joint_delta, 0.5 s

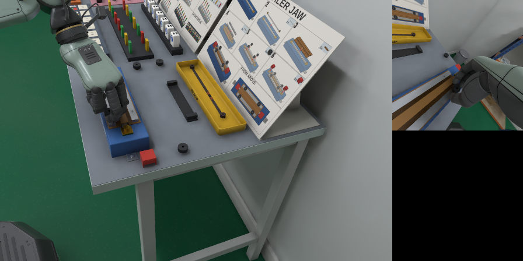R joints -2 3 94 -36 -89 76, 528 -101 875, -1 0 -100, 24 -97 0, 25, tips 19 34 149, 31 79 150, 8 79 150, -13 49 78. Torso joints 789. Base. Camera 375 -690 1361, 42 61 -68, 86 -51 7

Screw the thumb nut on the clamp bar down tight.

R592412594667733070501i500500500m501500501r500499501 B500500500
